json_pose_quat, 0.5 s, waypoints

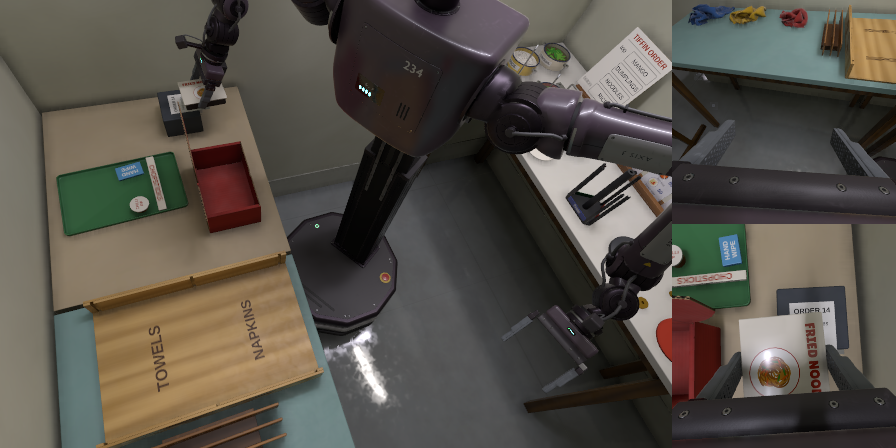R 148 -541 159, 35 -21 -91, -51 -86 1, 89. L 258 538 247, 77 -24 -59, -38 -92 -13, 110. Base. Camera 706 216 1077, -46 -19 -87, -60 79 15
{"right": {"position": [0.148, -0.541, 0.159], "rotation": [0.058, 0.943, -0.258, 0.202], "gripper": 0.089}, "left": {"position": [0.258, 0.538, 0.247], "rotation": [0.033, 0.869, -0.202, 0.450], "gripper": 0.110}, "base": [0.000, 0.000, 0.000]}

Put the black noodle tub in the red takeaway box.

{"right": {"position": [0.173, -0.456, 0.152], "rotation": [0.058, 0.942, -0.264, 0.199], "gripper": 0.076}}
